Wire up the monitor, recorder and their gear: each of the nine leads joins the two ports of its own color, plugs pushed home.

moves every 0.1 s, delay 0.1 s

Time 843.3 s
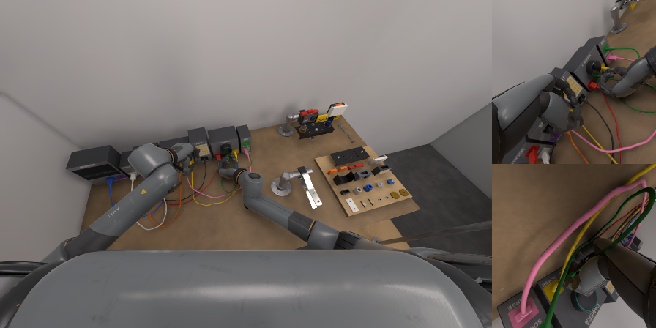C557 R479658357487512598414548483011t519529624i525567625m506546616r488533567e568619257 L448636335504600506479506402000t522463613i525440612m506457584r488467567e391601234 E500558

Ri500500499
Ri500502500m500499499 Lt500501502i500504500m500501502
R500500501i500503501 Lt500501502i500502501m500501502
R502500496i500501500 Lt500501502m500501502
R503498490 Lt500501502i500500502m500501502
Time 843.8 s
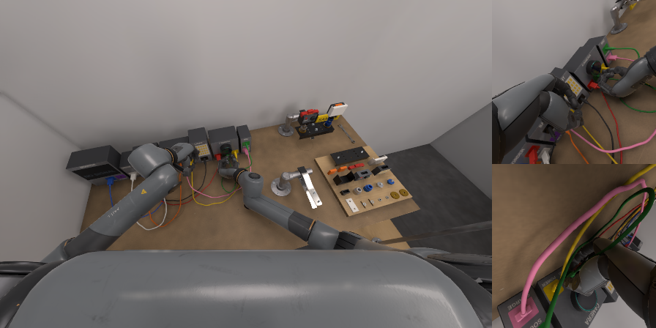C557 R479658356487512598414548483010t519529624i525565624m506546616r488533567e568619257 L448636335504600506479506402000t522466618i524445613m506458588r488467568e391601234 E500558

R505494482i500499499 Lt500501502i500499502m500500502
R506487477 Lt500502502m500500503
R507476474i500499500 Li500498502
R507467474 Li500498502m500500502
R506468478 Lt499502502m500500502
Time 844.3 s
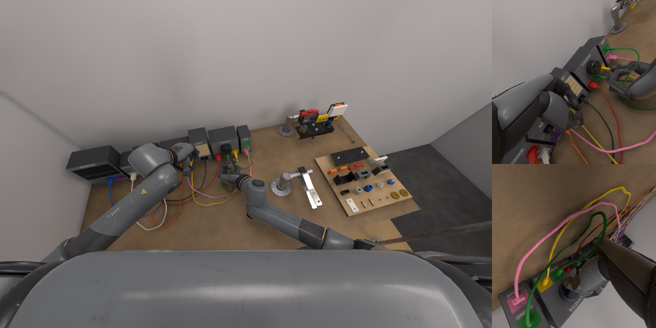C557 R482650345487512598414548483010t519529624i525564623m506545615r488533567e576618252 L448636335504600506479506402000t521468621i525444616m506458592r488467568e391601234 E500558

R505472483 Lt499504502i500498502m500500502
R503482490 Lt499505503i500498502m500500502
R501492496 Li500498502m500500502
Li500498502m500500502
Li500498501m500500502
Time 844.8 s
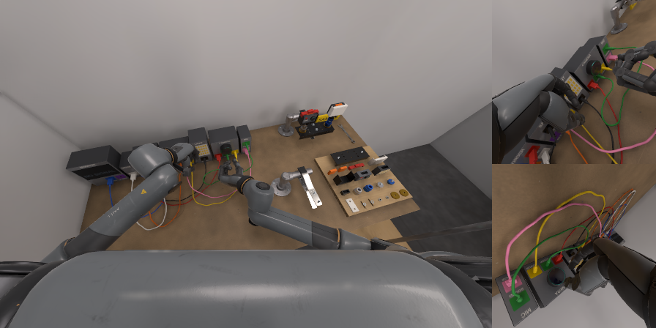C557 R484640339487512598414548483009t519529624i525564623m506545615r488533567e584615252 L448636334504600506479506402007t520473624i525441619m506458595r488467568e391601234 E500558

R500500500 Li500498502m500500502
Li500498502m500500502
Li500498502m500500502
Li500497502m500500502 B500500501
Li500497502m500500502 B497500510
Li500497502m500500502 B492500527
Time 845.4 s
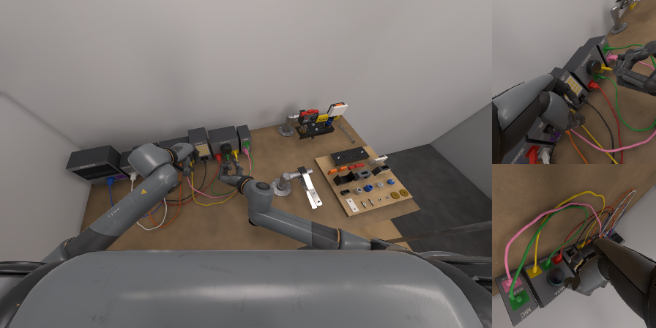C557 R483640339487512599414548483009t519529624i525564623m506545615r488533567e584615251 L448636334504600506479506402010t520474624i525436623m506458598r488467568e391601234 E500558

R499499499 Li500497501m500500502 B487499544
R498498497 L498499497m500500502 B483499555
R498499497 L498499497i500498500m500500502 B481499560
Lm500500502 B481499560
Lm500500502 B482499558
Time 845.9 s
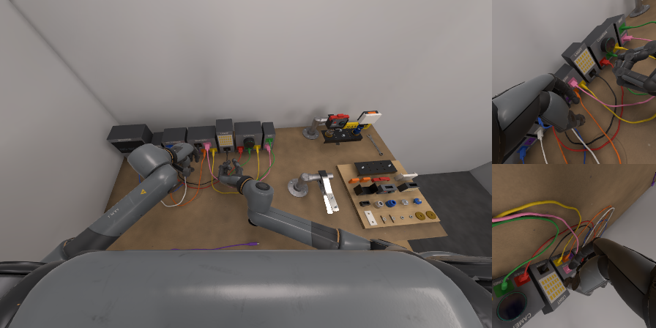C557 R483640339487511599414548483009t519529624i525564623m506545615r488533567e585615251 L448636334504600506479506402012t520474624i525432624m506458602r488467568e392601238 E500558

R501500501 L501500501m500500503 B484499550
Lm500499503 B488500538
Lm500499503 B493500522
L501500502m500499503
R502501502 L502501503
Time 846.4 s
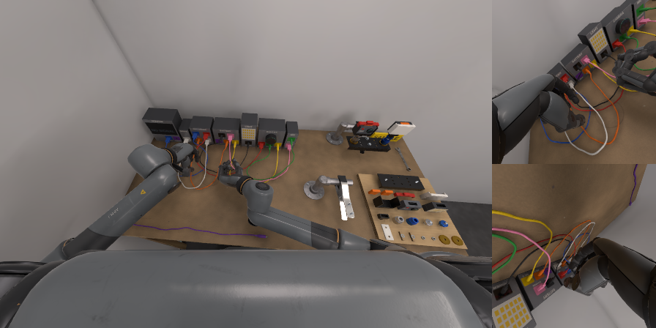C557 R483640339487511599414548483009t519529624i525564623m506545615r488533567e584615252 L448636335504600506479507402012t520474624i525432624m506457606r488467568e392601235 E500558

L502501502m500499503
hold
Lm500499502
Lm500499502
Lm500499502
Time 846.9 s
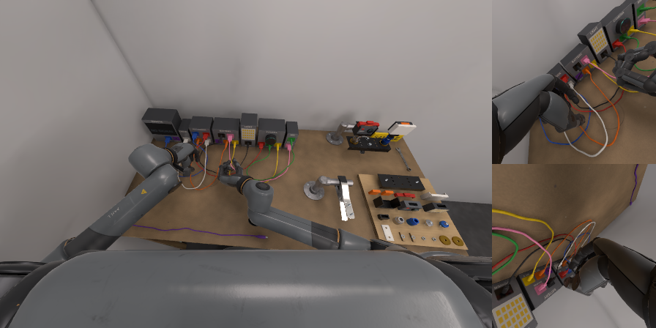C557 R483640339487511599414548483009t519529624i525564623m506545615r488533567e584615252 L448636335504600506479506402013t520473624i525432624m506456610r488467568e391601234 E500558

Lm500499502
Lm500499502
Lm500499502
R500499500 Lm500499502
R505497504497504503500 Lm500499502
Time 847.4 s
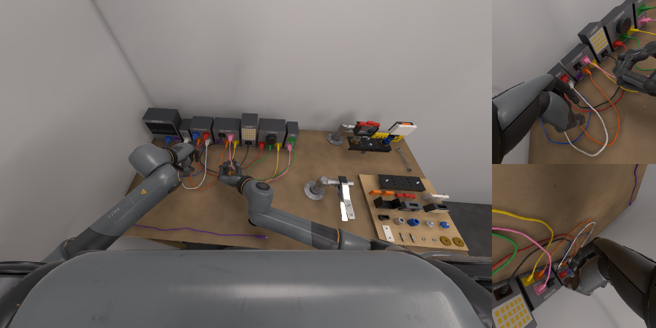C557 R483640339487512599414548483009t519529624i525564623m506545615r488533567e584615251 L448636334504600506479506402013t520473624i525432624m506455613r488467568e391601234 E500558

R514493513493511508500 Lm500499502
R525490521487519513500 Lm500499502
R536487524481526519500 Lm500499502
R547487524477532525500 Lm500499502
R557490520474537529500 Lm500499502
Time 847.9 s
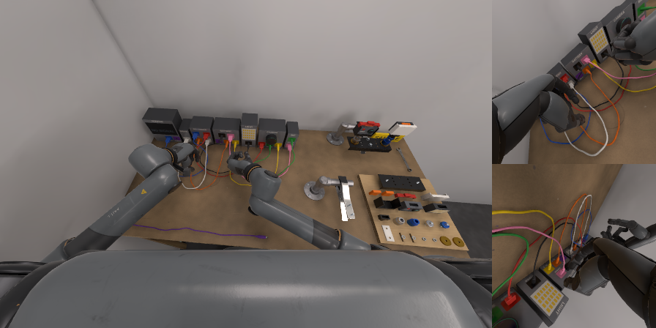C557 R498636348514535593403523505009t519529624i525564623m506545615r488533567e582616248 L448636334504600506479506402014t520473624i525432624m506453616r488467568e391601234 E500558

R563494512471539532500 Lm500499502
R565498501470540534500 Lm500499502
R563500491471539534500
R558501483473537532500
R551500478476533529500
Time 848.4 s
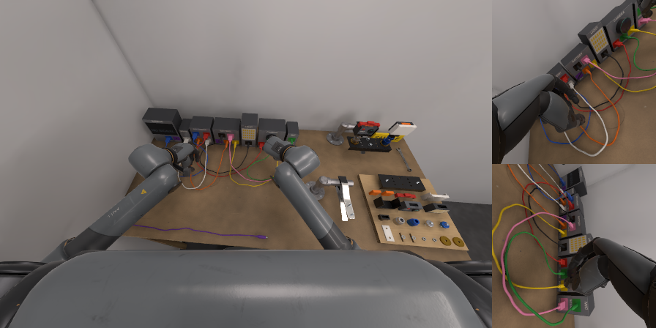C557 R532636347524588541429487569009t519529624i525564623m506545615r488533567e575619236 L448636334504600506479506402015t520473624i525432624m506451619r488467568e391601234 E500558

R541500476480528524500
R532500478484522519500
R522499483488516514500
R513499489493510508500
hold
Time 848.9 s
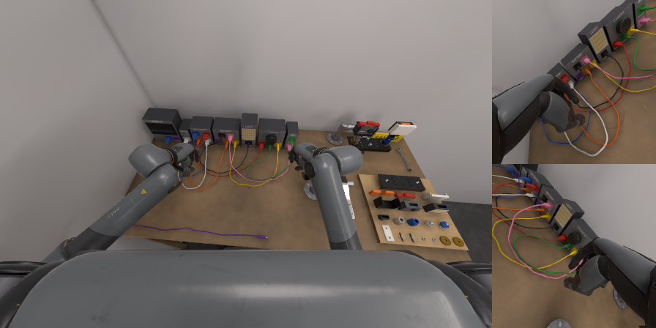C557 R549636335496600506469493595009t519529624i525564623m506545615r488533567e568620227 L448636334504600506479506402015t520473624i525432624m506451619r488467568e391601234 E500558

R501501499
hold
R500500500
R499499500
R493497500
R484495500e507499505
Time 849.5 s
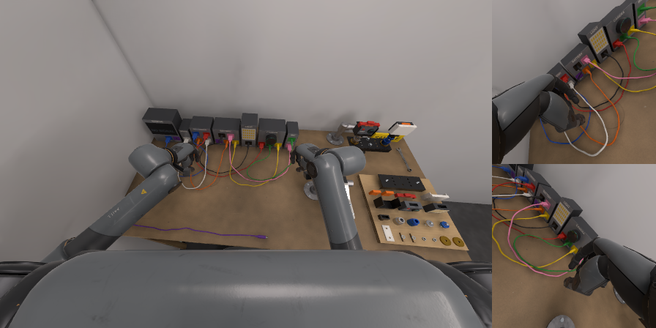C557 R549636334496600505471494596009t519529624i525564623m506545615r488533567e567620226 L448636334504600506479506402015t520473624i525432624m506451619r488467568e391601234 E500558

R468494500e509499508
R455495499e497502511
R454500499e493503511
R460506499e499501510
R474507500e502500507
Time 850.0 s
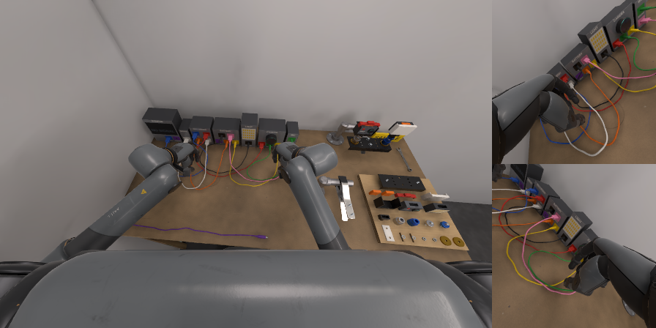C557 R529634334496600505471494596009t519529624i525564623m506545615r488533567e568621230 L448636334504600506479506402015t520473624i525432624m506451619r488467568e391601234 E500558

R489504500
hold
R500501499499500501500
hold
hold
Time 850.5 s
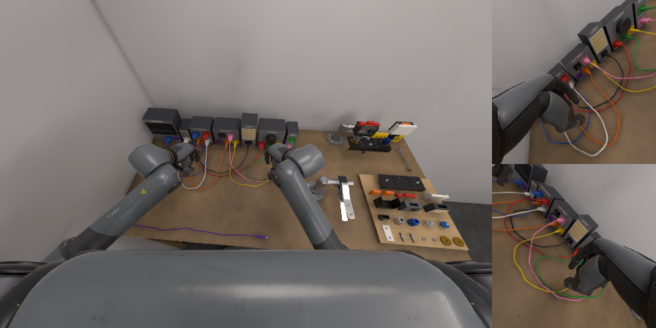C557 R524636334496600505471494596009t519529624i525564623m506545615r488533567e568621232 L448636334504600506479506402015t520473624i525432624m506451619r488467568e391601234 E500558

B500500499
B495500492
B486500477
L501499498 B476501458
B468502443
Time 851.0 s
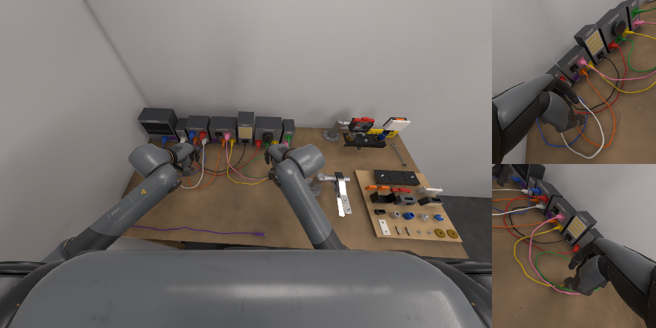C558 R525637333496600504471495596009t519529624i525564623m506545615r488533567e568621233 L448637334504600505479506402015t520473624i525432624m506451619r488467568e391600232 E500558

R502498497 L502498497 B462502435
L502499499 B461502434
B463502437
B467502444
B474501458
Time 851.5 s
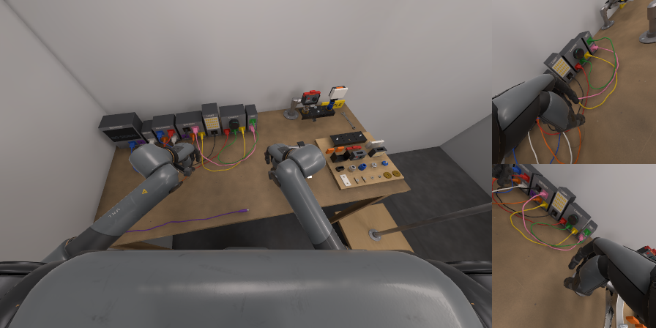C557 R525636334495600505471494596009t519529624i525564623m506545615r488533567e567621236 L449636335504600506479506402015t520473624i525432624m506451619r488467568e391601234 E500558

L499500501 B485501476
B495501492
R498501503 L497502503
hold
hold
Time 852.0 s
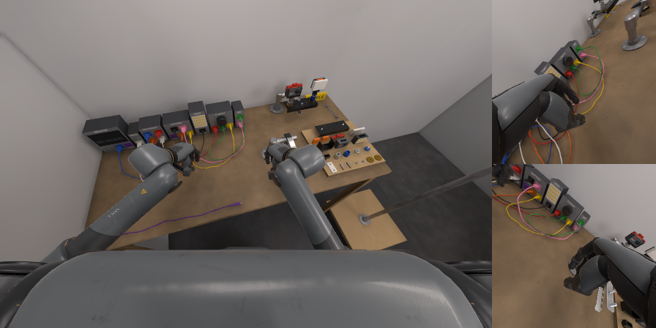C558 R524636334495600505471494596009t519529624i525564623m506545615r488533567e568621232 L448636334504600506479506402015t520473624i525432624m506451619r488467568e391601234 E500558

hold
hold
hold
hold
R495502496500503500500t499484499i502519498m500494482r499507499 B500500500
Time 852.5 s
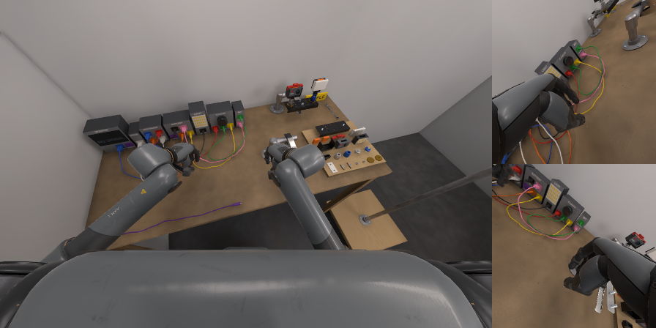C557 R524636334495600505471494596009t519529624i525564623m506545615r488533567e567621232 L448636335504600506479506402015t520473624i525432624m506451619r488467568e391601234 E500558

R489504489500507500500t498483493i502516488m500499460
R479507479500512500500t498488484i501510486e495499486
R470510472500517500500t499496485i500499489e499498486
R464513467500520500500t500502490i500492496e499499491
R461515464499522500500t500508496i499490499e498500499
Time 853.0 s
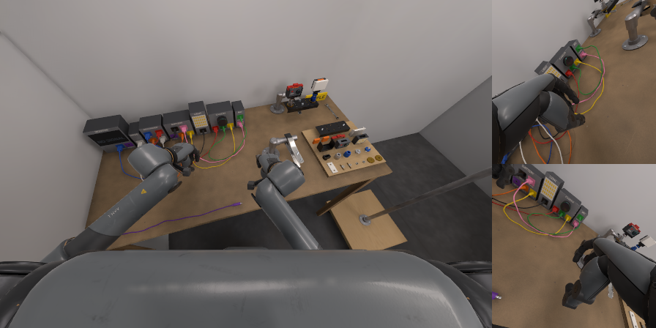C557 R514640324497600506492494600028t517515610i527576610m506544576r487540566e565621227 L448636335504600506479506402015t520473624i525432624m506451619r488467568e391601234 E500558

R461517464499522500500t500510499i500495500e496501507
R464519467500521500500t500504500i500495500e493503513
R473525475500516500500t500501500e493503511
R481531482500511500500t500500499e492501503
R490533490499506501500t500502500e495500498
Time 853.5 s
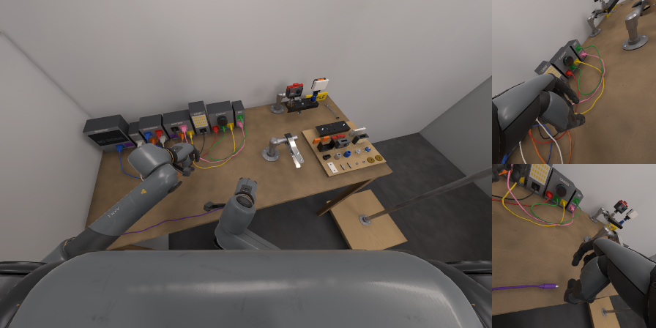C557 R496651307500600507528493596016t517523608i526566609m506544575r487540566e563622230 L448636335504600506479506402015t520473624i525432624m506451619r488467568e391601234 E500558

R496529496499503501500t500504500
R499518499t500503499i500496498m500500499
R500508500t500501500i500500499
R500503500t500501500i500501500
hold
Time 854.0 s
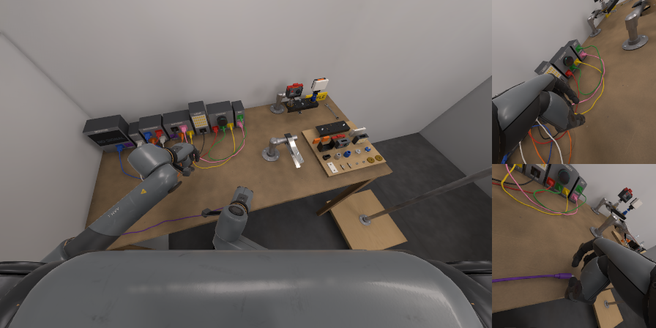C557 R494662305499600506532494595011t517526607i526564608m506544575r487540566e561622229 L448636335504600506479506402015t520473624i525432624m506451619r488467568e391601234 E500558

hold
R498504499500498500500
R497508499501497500500
R498510500
R499510500
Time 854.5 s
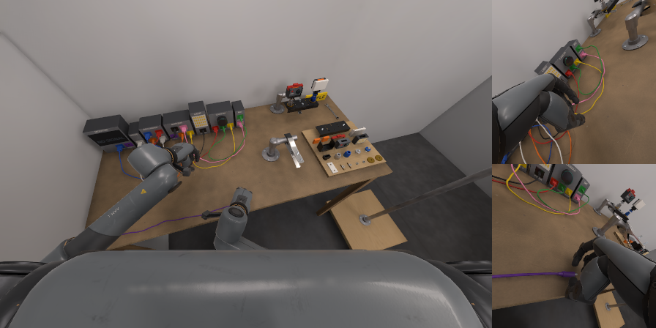C557 R493664305499600507530493595011t518527608i526566609m506544574r487540566e562622229 L448636335504600506479506402015t520473624i525432624m506451619r488467568e391601234 E500558

hold
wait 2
R500501500
R500503500
R500505500
R500500500
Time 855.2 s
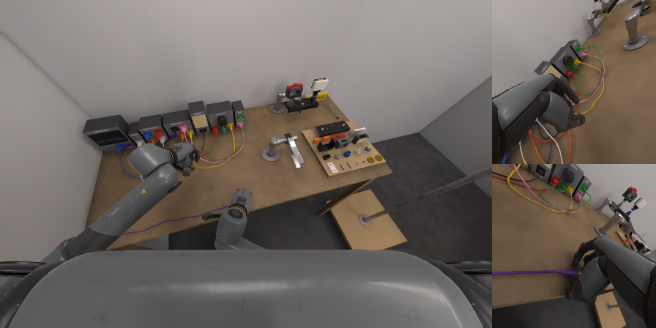C557 R492666305499600507530493595011t517527607i526566609m506544574r487540566e562622229 L448636335504600506479506402015t520473624i525432624m506451619r488467568e391601234 E500558

hold
hold
hold
hold
hold
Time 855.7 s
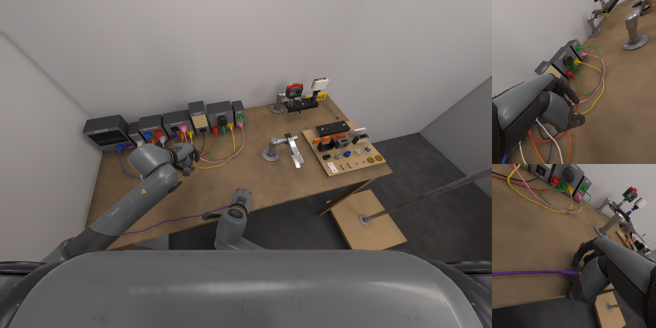C557 R492666305499600507530494595011t517527607i526566609m506544574r487540566e562622229 L448636335504600506479506402015t520473624i525432624m506451619r488467568e391601234 E500558

Rt500504500i500495500
R501500500
Ri500495500
Rt500502500i500495500
Ri500495500
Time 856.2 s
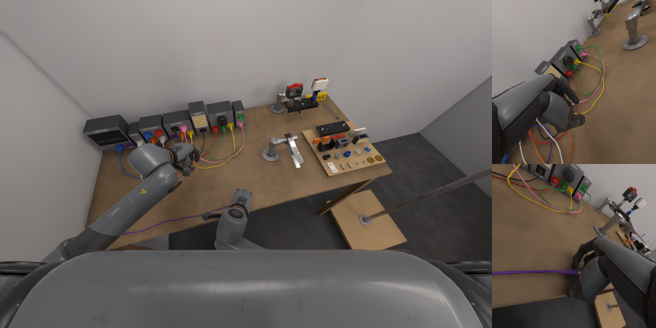C557 R493666305499600507530493595005t517531607i525561609m506544574r487540566e562622229 L448636335504600506479506402015t520473624i525432624m506451619r488467568e391601234 E500558

Rt500502500i500495500
Rt500503500i500495500
Rt500504500i500499500
R500501500t500501499i500499498
Rt501502498i500497497m500500497r500500497
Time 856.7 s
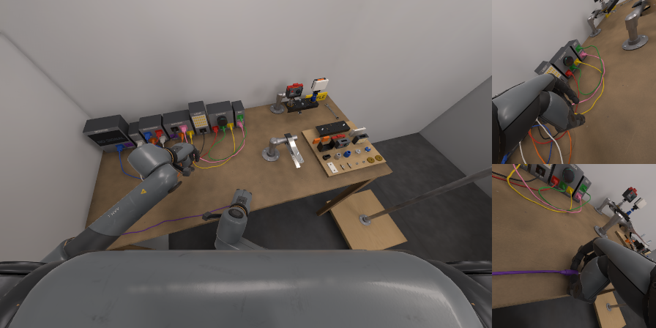C557 R493666305499600507530493595000t517533608i525556610m506544574r487540566e562622229 L448636335504600506479506402015t520473624i525432624m506451619r488467568e391601234 E500558

R500502500
Rt501503499i500496499m500500497r500500497
Rt500503500m500500497r500500497
Rm500500497r500500497
Rm500500497r500500497
